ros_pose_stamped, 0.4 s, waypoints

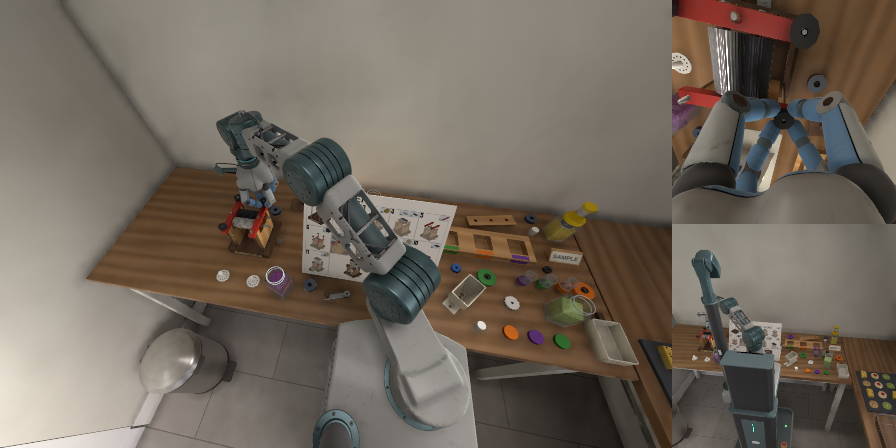R 485 503 157, 0 0 -100, 83 -55 0, 19, tips 0 -20 156, 19 0 156, 0 19 157, -19 0 156. Base. Head 10 55. Camera 12 176 768, 56 10 -82, 17 -98 0
pose: {position: {x: 0.4853, y: 0.5029, z: 0.1570}, orientation: {x: 0.881, y: 0.473, z: -0.001, w: 0.001}}
gripper: {position: 0.0192}
thumb: {thumb_x: 0.0000, thumb_y: -0.0196, thumb_z: 0.1563}
index: {index_x: 0.0190, index_y: 0.0000, index_z: 0.1564}
middle: {middle_x: 0.0000, middle_y: 0.0186, middle_z: 0.1568}
ring: {ring_x: -0.0193, ring_y: 0.0000, ring_z: 0.1561}
base: {forward: 0.0000, left: 0.0000, turn_left: 0.000}
head: {pan: 0.175, tilt: 0.961}

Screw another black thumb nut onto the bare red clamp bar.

pose: {position: {x: 0.4842, y: 0.5027, z: 0.1584}, orientation: {x: 0.999, y: 0.039, z: 0.002, w: 0.001}}
gripper: {position: 0.0048}
thumb: {thumb_x: 0.0000, thumb_y: -0.0126, thumb_z: 0.1532}
index: {index_x: 0.0076, index_y: 0.0000, index_z: 0.1506}
middle: {middle_x: 0.0000, middle_y: 0.0052, middle_z: 0.1508}
ring: {ring_x: -0.0086, ring_y: 0.0000, ring_z: 0.1513}
